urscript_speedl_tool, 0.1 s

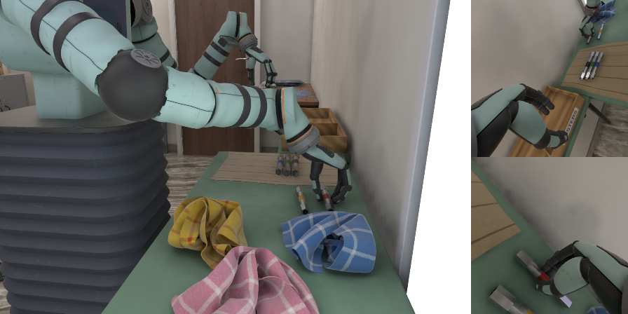R 180 284 659, 0 100 0, 99 0 -12, 15, tips 12 25 105, 18 53 106, 3 53 106. L 76 104 1134, 0 100 0, -83 0 56, 39, tips 13 -13 104, 18 -66 105, 4 -65 105. Base. Camera 297, 0 29 96, 100 1 0

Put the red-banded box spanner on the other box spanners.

speedl(in_tool([0.000, 0.000, 0.000, 0.00, 0.00, 0.00]), a=5) # right
rq_move(255) # right
set_thumb([0.000, 0.018, 0.001]) # right
set_index([0.000, -0.021, 0.000]) # right
set_middle([0.000, -0.020, 0.000]) # right
speedl(in_tool([0.000, 0.000, 0.000, 0.00, 0.00, 0.00]), a=5) # left
rq_move(131) # left
set_thumb([0.000, 0.000, 0.000]) # left
set_index([0.000, 0.000, 0.000]) # left
set_middle([0.000, 0.000, 0.000]) # left
set_base([0.000, 0.000, 0.00])
